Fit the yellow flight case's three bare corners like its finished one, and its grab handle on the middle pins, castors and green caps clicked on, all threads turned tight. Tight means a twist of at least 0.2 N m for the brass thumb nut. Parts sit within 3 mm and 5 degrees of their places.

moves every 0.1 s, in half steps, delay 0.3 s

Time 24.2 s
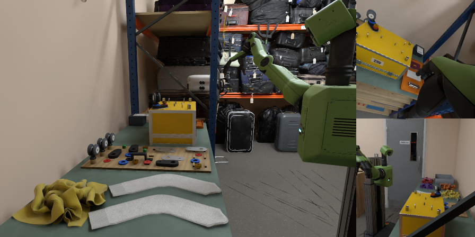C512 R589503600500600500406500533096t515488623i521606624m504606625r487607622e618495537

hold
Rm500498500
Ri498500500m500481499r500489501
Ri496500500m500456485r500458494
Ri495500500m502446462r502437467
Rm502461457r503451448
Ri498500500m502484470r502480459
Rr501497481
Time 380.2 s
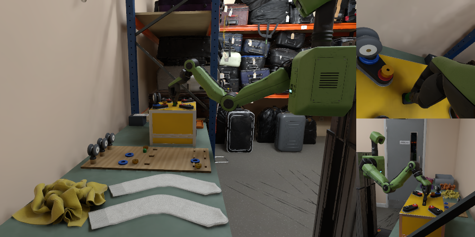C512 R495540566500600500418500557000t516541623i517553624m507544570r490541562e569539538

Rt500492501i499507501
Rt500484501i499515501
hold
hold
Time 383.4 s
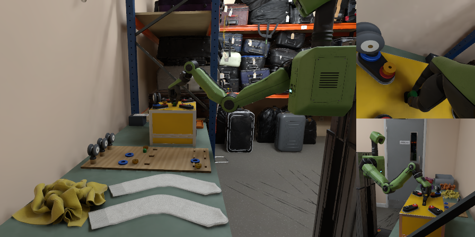C512 R495543566500600500418500557005t515532624i516560625m507544570r490540561e570541538

Rt501511497i502490497m500500497r500501498
Rt501513496i502488496m500500497
Rt501515495i502486495m500501498r500501499
Rt502517494i503484494r500501499
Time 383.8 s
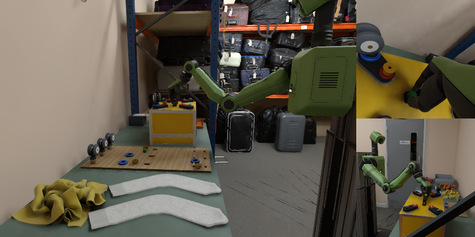C512 R495543566500600500418500557005t515532624i516560625m507544566r490541558e570541538

Rt502518493i503483493
hold
Rt502519494i503481493
Rt501510497i502491497
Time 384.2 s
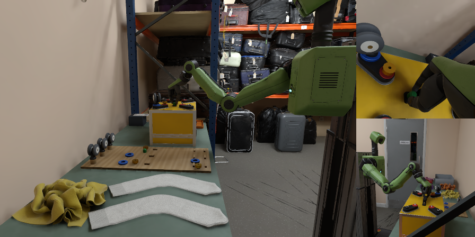C512 R495543566500600500418500557005t515533624i516560625m507545563r490543556e570541538

Rt500501500i500501500
Rt500499500i499502500
Rt500498500i499502500
Rt500496500i500503500
Rt500494500i500506500m500500502r500499503
Ri500506500m500498506r500498506
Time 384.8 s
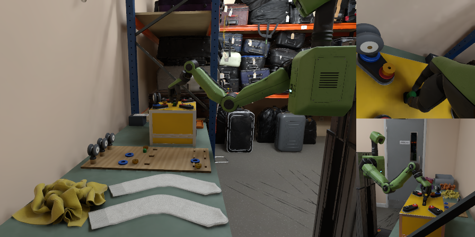C512 R495542566500600500418500557007t515531624i516561625m507545563r490543556e570540538

Rt500497500i499504500m500498507r500497506
Ri499502500m499499507r500499506
Ri499501500m499500505r500500504
R500496500t500499500m500500502r500500503
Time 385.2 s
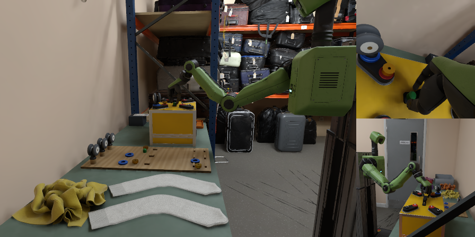C512 R495542566500600500418500557014t515526624i516567625m507544565r490542559e569540538

R500488500m500500502
R500474500r500500501
R500456498
R500452498500498500500
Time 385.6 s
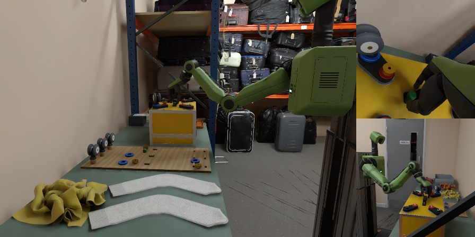C512 R495541566500600500418500557016t515525624i515569625m506543572r490540565e569540538

R500464500
R502480500
hold
R500498500
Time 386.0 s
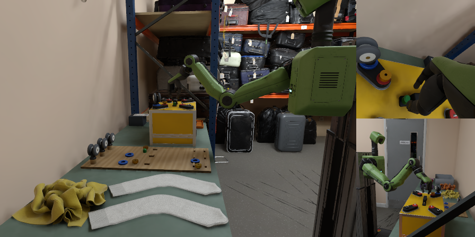C512 R495534566500600500417500556016t515524624i515569625m506543574r490540566e567535539

hold
hold
hold
R500486500t500499500i500501500
R498472498500498500500
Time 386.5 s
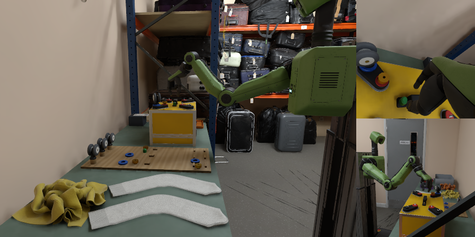C512 R495531566500600500417500556016t515524624i515569625m506543574r490540566e566533539

R487460490500496502500
R473454476498492502500
R456468457498484500500
R440486439498480500500
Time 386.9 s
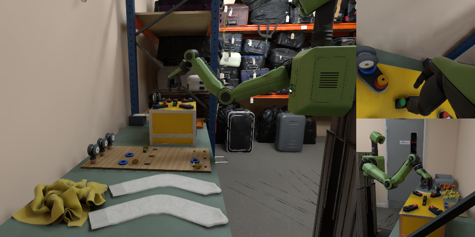C512 R495527566500600500416500555018t515524624i515570625m506543574r490540566e565531539

R434496428498478500500
R434500422498476500500
R439500416500476502500
R444500411500476502500
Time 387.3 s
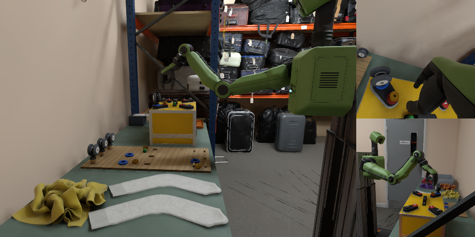C512 R484522556500600497410501544018t515524624i515570625m506543574r490540566e560522534

R449500408502476502500
R451500406502476502500
R457500405502476500500
R464500402504476501500
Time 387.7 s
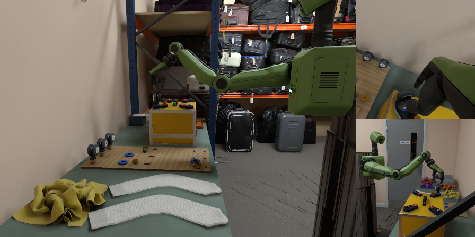C512 R470522535500600497403501525018t515524624i515570625m506543574r490540566e553513521

R469502405504478503500
R476502412504480503500
R485502435504484501500
R492500460502492500500
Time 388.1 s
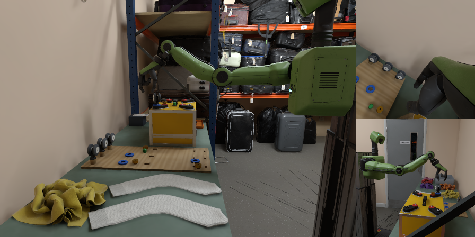C512 R461522515500600500400500507018t515524624i515570625m506543574r490540566e551505510

R497500481500496502500
hold
hold
hold
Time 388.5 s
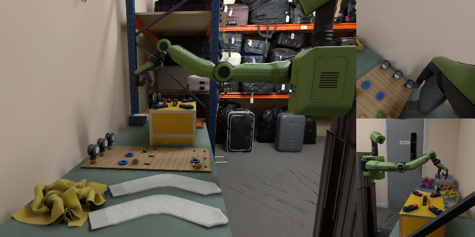C512 R459522505500600501400500499018t515524624i515570625m506543574r490540566e550502506

hold
hold
R502502502
hold
hold
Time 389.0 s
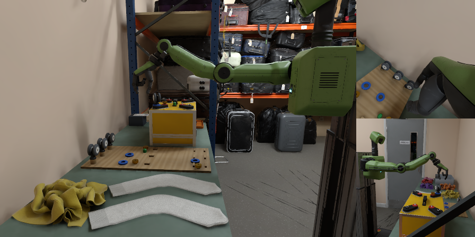C512 R459522505499600501400499499018t515524624i515570625m506543574r490540566e550503505

hold
R500502500
R500510500e498508500
R500522500e498520500
R500534500e500532500
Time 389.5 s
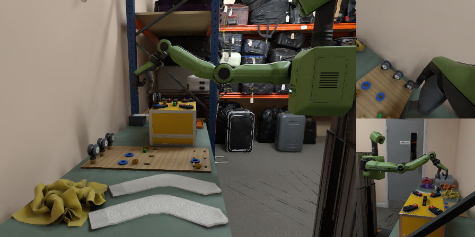C512 R459523505499600501400499499018t515524624i515570625m506543574r490540566e551503505

R500542500e500540500
R500540500e500540500
R500540498e500540500
R500542498e500542500
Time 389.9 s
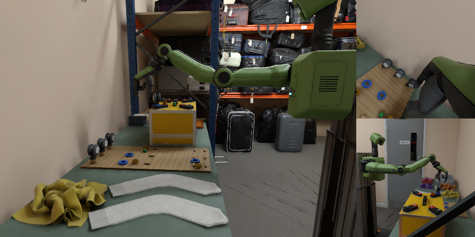C512 R459529505499600501400499499018t515524624i515570625m506543574r490540566e551508505

R500542498e500542500
R500544500e500544500
R502544500e500544500
R502542500e500542500
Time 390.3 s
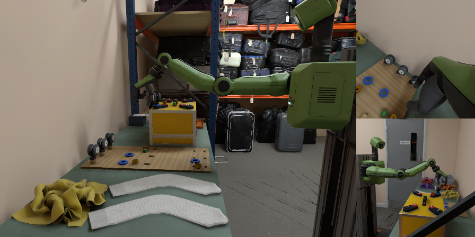C512 R459539505499600501400499499018t515524624i515570625m506543574r490540566e551519505

R500540500e500540500
R500542500e500540500
R500540500e500540500
R500542500e500542500
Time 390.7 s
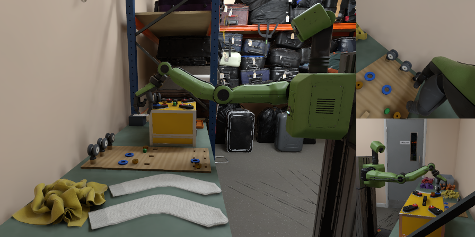C512 R459549505499600501400499499018t515524624i515570625m506543574r490540566e551529505

R500544500e500544500
R500544500e500544500
R500544500e500544500
R500540498e500540500
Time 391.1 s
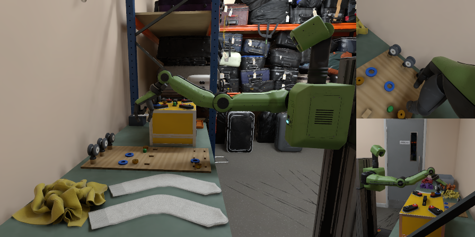C512 R459557505499600501400499499018t515524624i515570625m506543574r490540566e551536505

R500530498e500532500
R500518500e498520500
hold
R502502500
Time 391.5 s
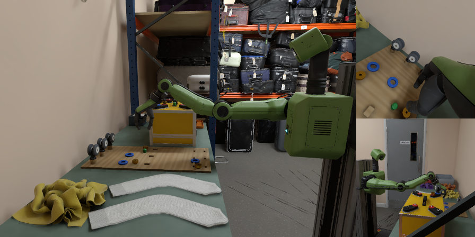C512 R459566505499600501400499499018t515524624i515570625m506543574r490540566e551545505

hold
hold
hold
R498516500
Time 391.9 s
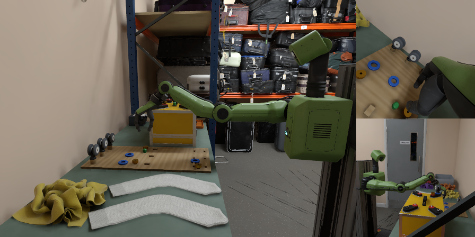C512 R459567505499600501400499499018t515524624i515570625m506543574r490540566e551548505

R498536500
R498558500498498500500
R500568500
R500552500
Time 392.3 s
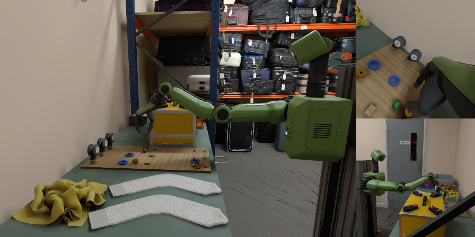C512 R459570505499600501400499498018t515524624i515570625m506543574r490540566e551549505

R500526500
R500510500
hold
R500500500
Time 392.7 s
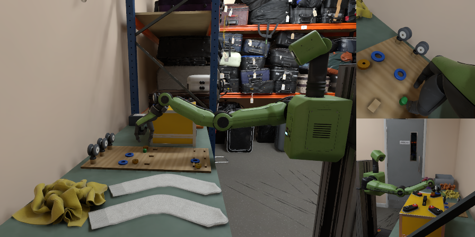C512 R459581505499600500400499498018t515524624i515570625m506543574r490540566e552558505

hold
hold
R500508500500500498500
R500516500
R500528500
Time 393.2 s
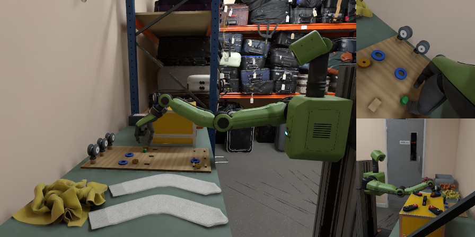C512 R459582505499600500400499498018t515524624i515570625m506543574r490540566e552559505

R500538498500498500500
R500538500
R500530500
R500518500
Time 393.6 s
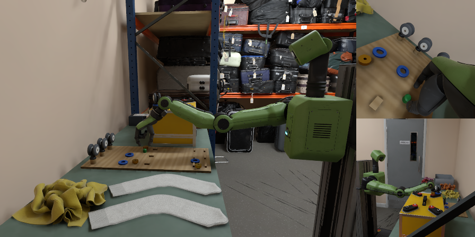C512 R459588505500600500400500497018t515524624i515570625m506543574r490540566e552562505

R500510500
R500504500
hold
hold
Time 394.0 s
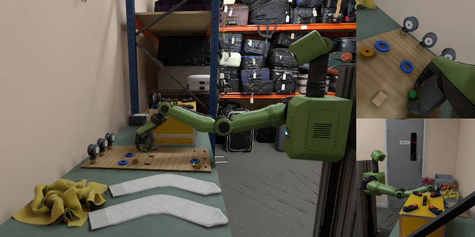C512 R459592505500600500400500496018t515524624i515570625m506543574r490540566e553564505

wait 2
Rt500504500i500495500
hold
Rt500504500i500495500
Rt500503500i500495500
Rt500503500i500495500
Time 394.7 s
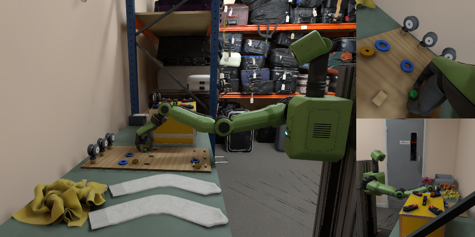C512 R459593505500600500400500496015t515526624i515568625m506543574r490540566e553564505

Rt500503500i500495500
Rt500503500i501495500
Rt500501500
Rt500506499i501493498r500500499
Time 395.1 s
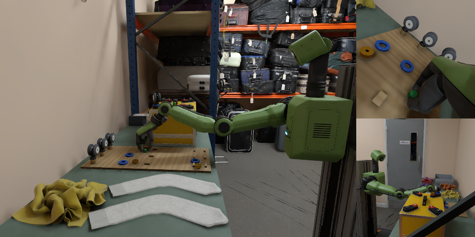C512 R459592505500600500400500496008t515529624i515562626m506543574r490540566e553564505

Rt501514496i502486495m500500497r500500497
Rt502520493i503482492
Rm500500497r500500497
R500498498t502520493i503481492m500500497r500500497
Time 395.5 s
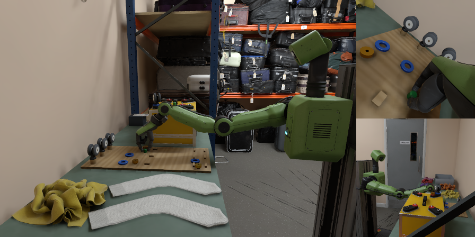C512 R459592505500600500400500496006t515530624i516559626m506543574r490540565e553564505

R500492500m500500497
R500478500i503481493m500500497r500500497
R500458500500502500500
R500450500t503519494m500500497r500501497
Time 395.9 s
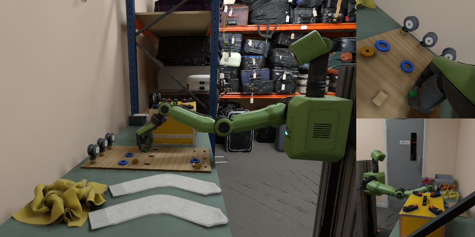C512 R459592505500600500400500496004t515532624i516559625m506543569r490540561e553564505

R500456500
R502474498t504519494i502480492m500500497r500501498
hold
R500498500
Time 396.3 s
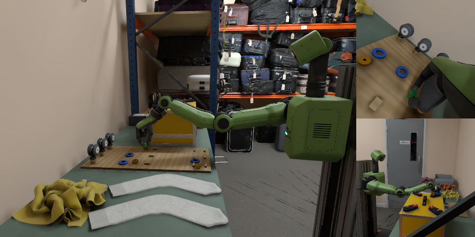C512 R459584505500600500400500497004t514532624i518559626m506543566r490541558e552560505

Rm500501499r500502499
hold
hold
R500488500500502500500t505520493m500501499
R500470500
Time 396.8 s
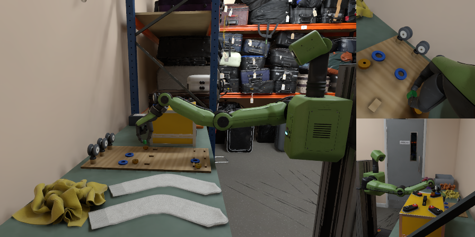C512 R459581505500600500400500497004t515532624i518559626m506544563r490543556e551558505

R500440500502502500500
R500416500
R500400498504502503500
R500396498505502507500
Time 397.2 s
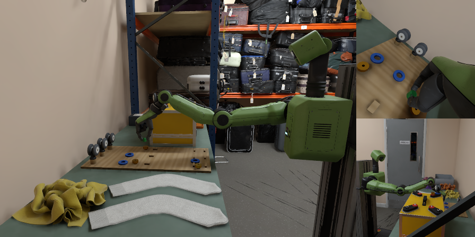C512 R459575505500600500400500499005t516532624i518559626m506545562r490544556e551553505

R502394498505502511500
R504394499504500515500
R504394501504500517500
R502396500503500519500
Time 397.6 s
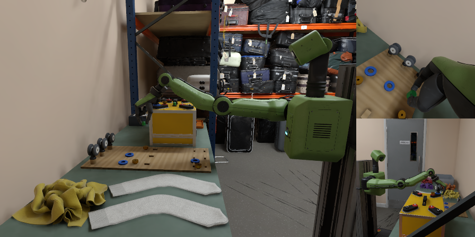C512 R459552505496600503400496500005t516532624i518559626m506545562r490544556e551536505

R502396500503500523500
R504398501503500525500
R505404505503502523500t505520493i501481492
R506416515503502521500
